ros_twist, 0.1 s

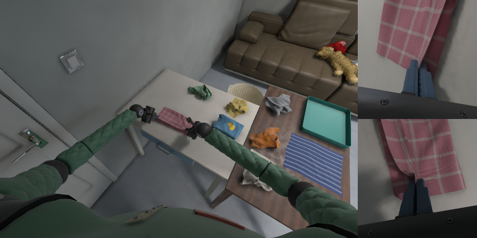R 713 -9 782, 48 36 -80, 84 -46 30, 2. L 804 236 780, 43 -44 -79, -77 27 -57, 2. Base. Head 6 53. Camera 136 9 1688, 59 6 -81, 10 -100 0

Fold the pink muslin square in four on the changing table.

right_twist: {linear: {x: 0.011, y: -0.008, z: 0.020}, angular: {x: 0.00, y: 0.00, z: 0.00}}
right_gripper: {position: 0.005}
left_twist: {linear: {x: 0.021, y: 0.003, z: 0.031}, angular: {x: -0.02, y: 0.11, z: 0.00}}
left_gripper: {position: 0.000}
cmd_vel: {linear: {x: 0.000, y: 0.000}, angular: {z: 0.00}}
head: {pan: 0.00, tilt: 0.00}
